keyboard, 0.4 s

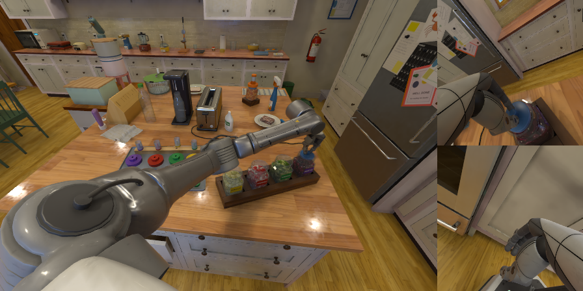R 217 1127 -329, 0 100 1, -23 0 -97, 30, tips 15 28 134, 25 74 135, 6 74 135, -11 74 131. L 404 515 570, 0 100 0, -96 0 -28, 3, tips 16 -37 134, 17 -63 135, 7 -49 68, -11 -47 60. Base. Head 35 40. Camera 1599, 0 65 76, 100 0 0

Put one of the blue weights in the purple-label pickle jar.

R> x1 L> f25 x3 thumb -1 0 0
